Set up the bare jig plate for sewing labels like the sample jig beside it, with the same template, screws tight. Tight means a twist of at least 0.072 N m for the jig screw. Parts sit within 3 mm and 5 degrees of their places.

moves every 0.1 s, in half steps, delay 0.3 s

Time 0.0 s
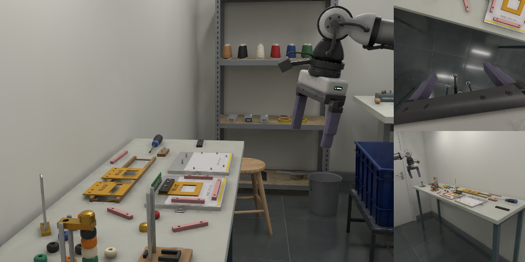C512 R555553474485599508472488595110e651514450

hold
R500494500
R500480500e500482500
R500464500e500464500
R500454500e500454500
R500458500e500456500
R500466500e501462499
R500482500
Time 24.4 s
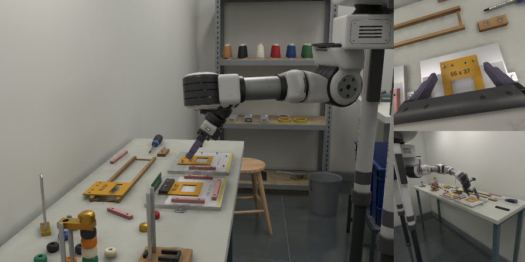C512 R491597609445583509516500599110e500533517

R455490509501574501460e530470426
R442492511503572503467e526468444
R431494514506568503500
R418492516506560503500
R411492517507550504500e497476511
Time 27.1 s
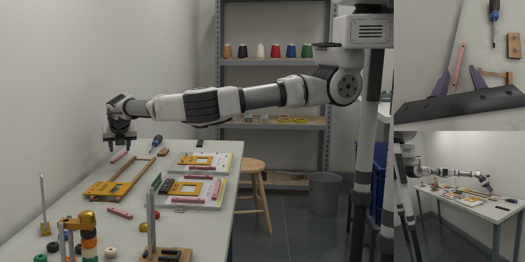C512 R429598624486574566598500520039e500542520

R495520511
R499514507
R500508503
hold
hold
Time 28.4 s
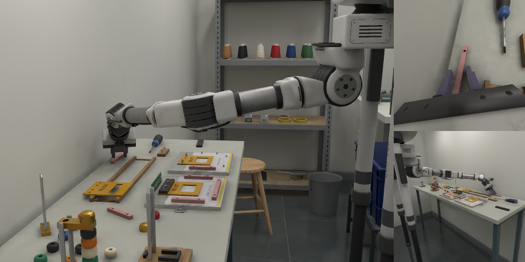C512 R427605632487574566598500520023e499547531

hold
R500494500
R500482500
R515466495500502500500
R542452488500504500500
R573450479500506500500
R601458473500512500500
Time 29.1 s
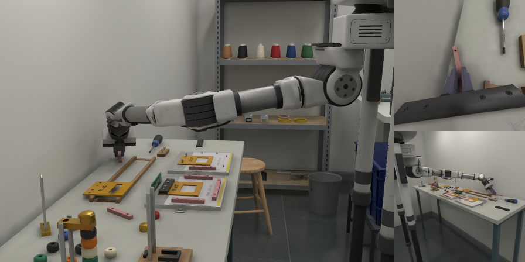C512 R427604632487574566598500520011e499546530

R620470468500514500500
R625480465499516499500
R625486465500516497500
R627490467500516497500
R627494467501516499500
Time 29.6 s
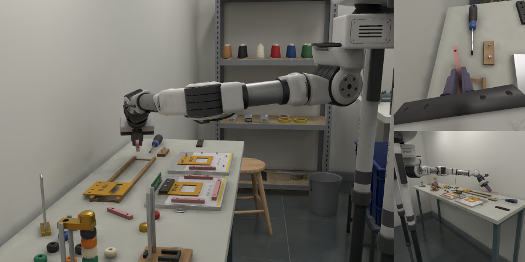C512 R447593626491574566599501513011e502537511

R627498467500516500500
R627500467499516499500
R627502467499516499500
R627508467501514499500
R622512468501514499500
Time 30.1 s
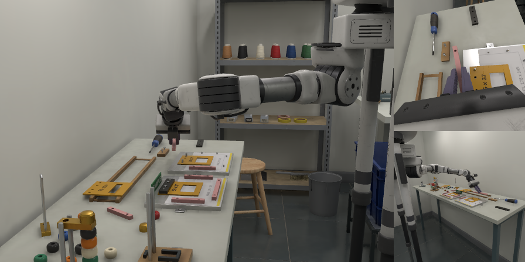C512 R480590617500574567600501500011e510531493

R611516471499512499500
R589520477499508499500
R559526485500504500500
R528526494
R510522498
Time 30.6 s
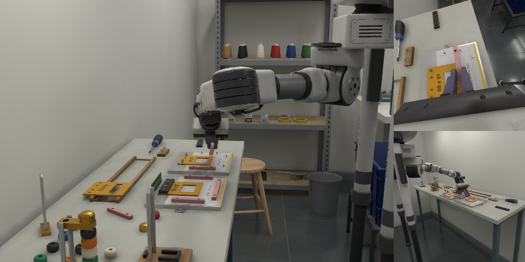C512 R512592609508574567599500488011e518527482

R501516499
hold
R499502499
hold
R499502501
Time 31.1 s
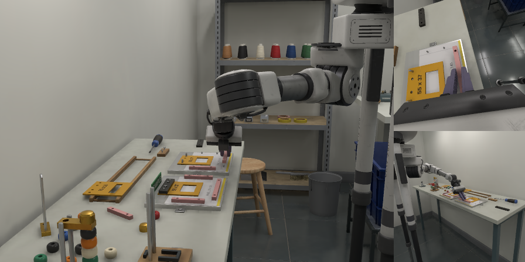C512 R521598607509574566599500486011e519530480

hold
R500500500
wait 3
R500502497500502500500
R500502497500504500500
R500504497
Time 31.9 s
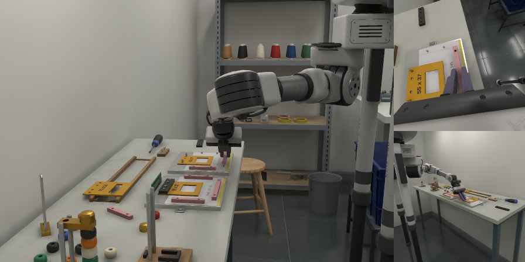C512 R521598607509574566599500486011e519530480

R500506500
R500510500
R500512500
R500512500
R500510500
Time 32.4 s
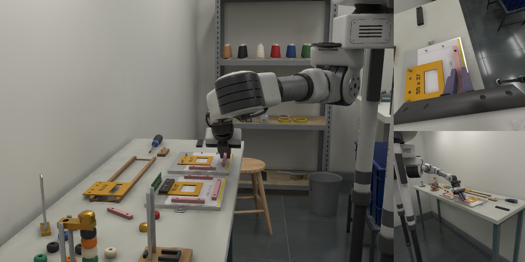C512 R521599606510574566599500484011e519530480

hold
hold
hold
R500502500500500500513
hold
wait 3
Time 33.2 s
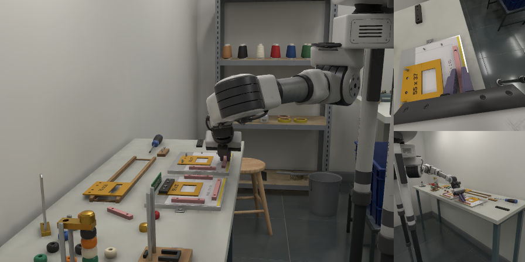C512 R521602606510574567599500484011e519532480

hold
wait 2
R500488500500500500528
R499476504
R489462531497500500500e476470527
R480452567e453466566
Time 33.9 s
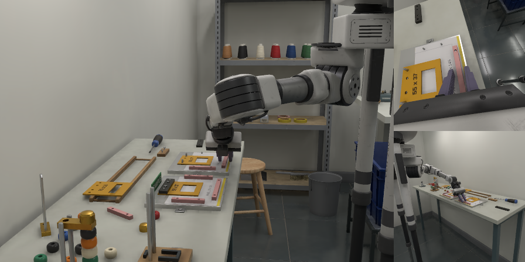C512 R521602606510574566599500484024e519532480

R472458598494498500500e437472600
R467470618493496502500
R465480628493494502500
R464486629493494502500
R464492629493494502500
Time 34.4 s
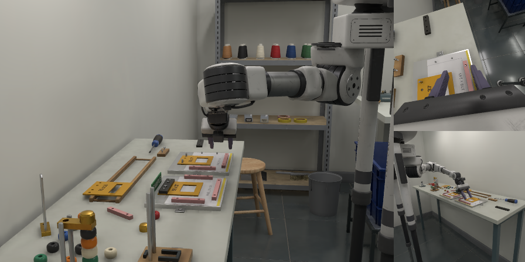C512 R517593618510576565599500485052e510526492

R461496629493494502500
R461502629493494502500
R463506625493496502500
R469512607496496501500
R475516581497496503500
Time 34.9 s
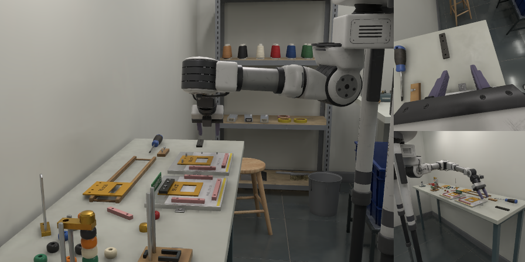C512 R507589652507580559599500489052e498524528

R482522547499498501500
R490526519
R496522504
R497512500
hold
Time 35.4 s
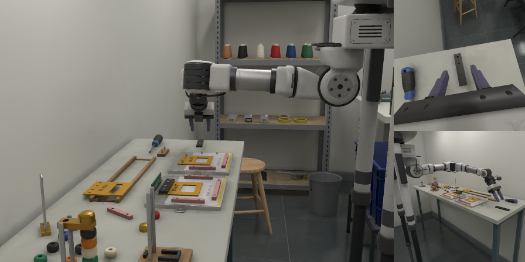C512 R500592677505583556600500492052e499528555

hold
R499502499
hold
hold
hold
